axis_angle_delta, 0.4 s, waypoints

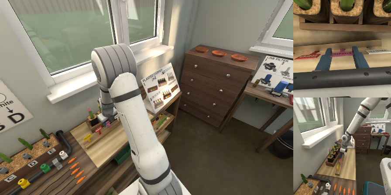R 565 5 86, 27 6 -96, 23 -97 0, 45. Camera -7 100 730, 63 -45 -64, -59 -81 0

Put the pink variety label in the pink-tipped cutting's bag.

position: 3.7 1.9 12.2; rotation: 0.01 -0.05 -1.00 2.3; gripper: 3.8
